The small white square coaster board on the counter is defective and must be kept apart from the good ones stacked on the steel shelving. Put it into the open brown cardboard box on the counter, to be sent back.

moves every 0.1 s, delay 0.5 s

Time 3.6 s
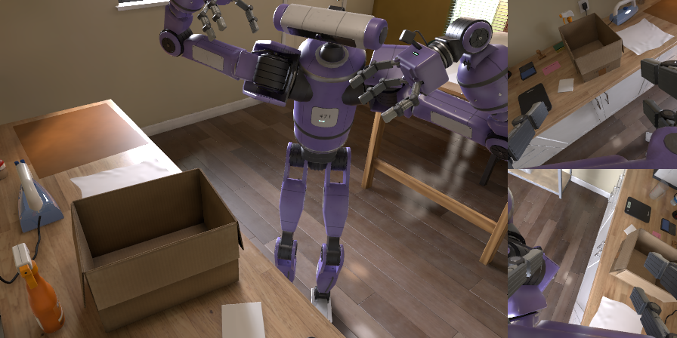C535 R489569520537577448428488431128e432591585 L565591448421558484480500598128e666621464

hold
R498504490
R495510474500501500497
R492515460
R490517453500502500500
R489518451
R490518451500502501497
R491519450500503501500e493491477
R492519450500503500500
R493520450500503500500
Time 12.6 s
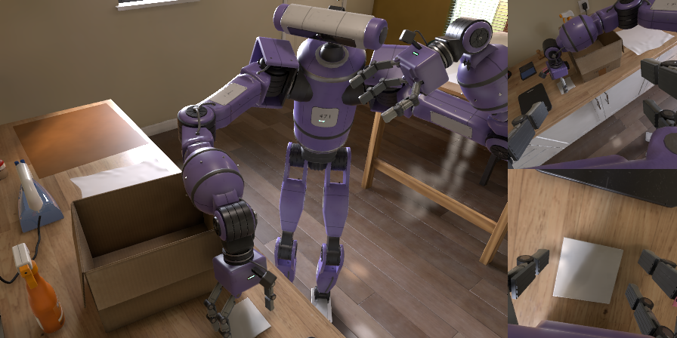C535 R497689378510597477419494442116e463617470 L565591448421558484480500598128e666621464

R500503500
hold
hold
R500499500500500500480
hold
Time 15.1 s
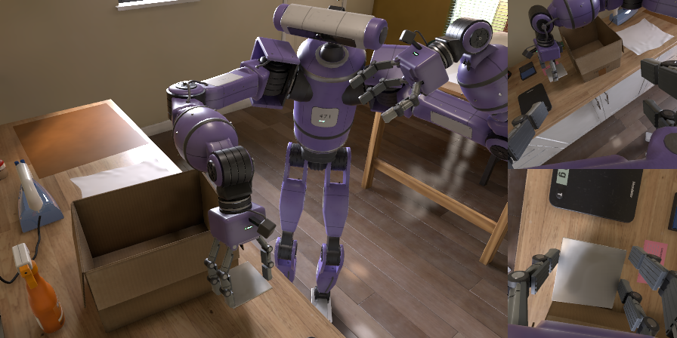C535 R497655378511594468417491445094e457602475 L565591447420558484480500598128e666621464

R459479526499502499500
R456488527500502500500
R454493527500502500500
R454497528501502500500
R454500529501502500500e484495532
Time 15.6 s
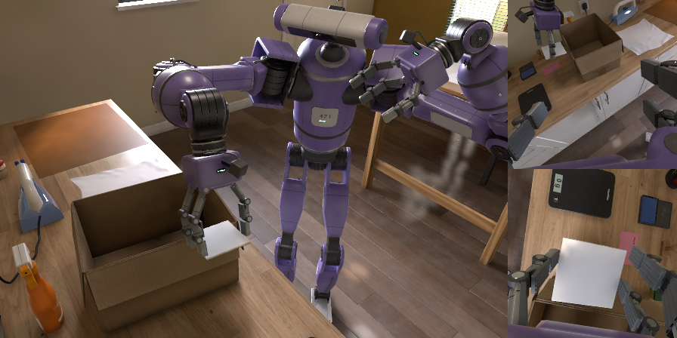C535 R484630386513591462415490448094e448592485 L565591447420558484480500598128e666621464

R455505528501502500500
R458509526501502500500
R468517520
R479522513501501501500
R490515505
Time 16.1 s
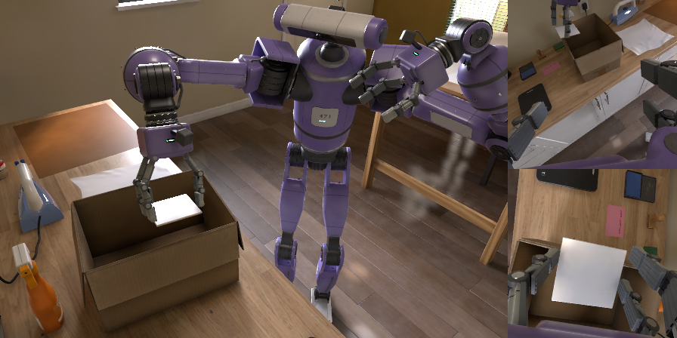C535 R461625399512591460413490451094e435590503 L565591448420558484480500598128e666621464

R497505501
hold
hold
R502517503503500500500
R504536506506501501500
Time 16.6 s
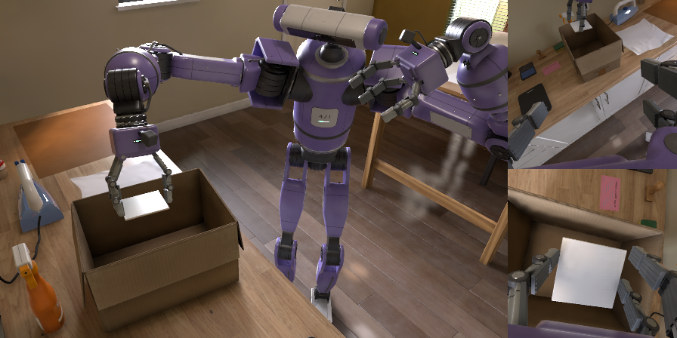C535 R440633412510592461412490454094e428590518 L565591448421558484480500598128e666621464

R504547507507501502500
R504549507508500501500
R503550507507500501500e501510493
R502550506505501501500
R502548504
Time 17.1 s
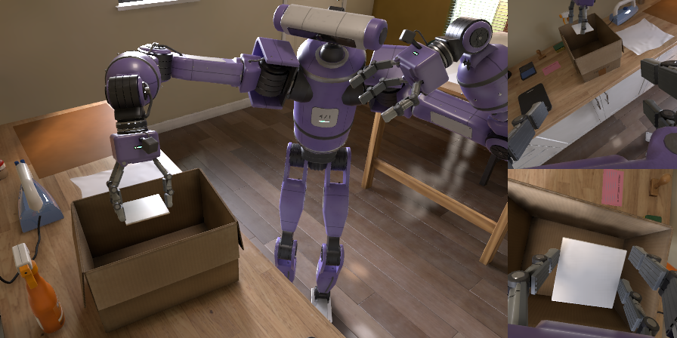C535 R440639413509593464412491454094e428591518 L565591448421558484480500598128e666621464

R501548502501500500500
R500542500
R499534500
R500526500
R501521500
